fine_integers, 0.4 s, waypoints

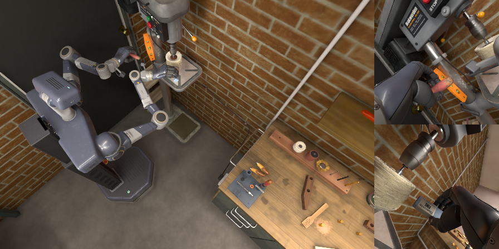R 640 -60 237, 64 -49 -59, 50 -31 81, 24, tips 16 28 124, 20 67 125, 4 66 125, -12 65 121, -28 64 109. L 538 215 261, 69 16 -71, -69 -16 -71, 18, tips 15 -30 124, 21 -63 125, 4 -63 125, -13 -61 121, -28 -60 110. Base. Camera 126 -747 1295, 29 33 -90, 73 -68 -1
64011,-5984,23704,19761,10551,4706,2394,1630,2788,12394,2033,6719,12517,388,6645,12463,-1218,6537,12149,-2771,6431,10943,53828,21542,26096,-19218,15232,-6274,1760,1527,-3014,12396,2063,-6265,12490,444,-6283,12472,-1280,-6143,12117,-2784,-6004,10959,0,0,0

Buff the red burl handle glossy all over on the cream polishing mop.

64402,-6053,23057,19740,10550,4749,931,1774,5931,11153,2007,4974,11905,405,5985,12206,-1190,6113,12028,-2764,6420,10941,53733,21557,26164,-19210,15226,-6280,304,1827,-6122,11088,2003,-4415,11848,400,-5367,12064,-1159,-5788,12011,-2778,-6000,10960,1,7,1
